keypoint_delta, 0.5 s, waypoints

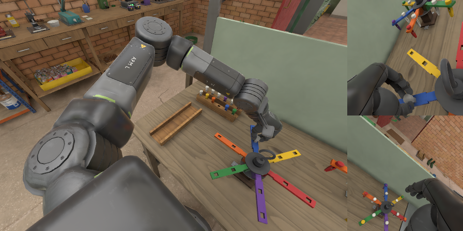R 494 79 11, 0 100 0, 71 0 71, 96, tips 15 -12 123, 21 106 124, 4 106 125, -13 107 122, -28 104 102. L 309 454 282, 0 100 1, -100 0 0, 10, tips 14 -33 124, 23 -57 125, 6 -58 126, -10 -43 56, -22 -42 51. Base. Head 45 48. Camera 589, -1 75 66, 100 2 0

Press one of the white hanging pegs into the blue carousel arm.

R499500499 L500531508507500489488500489t501481493i498509497m500511495r500500500l500500500 B500500500 E499500
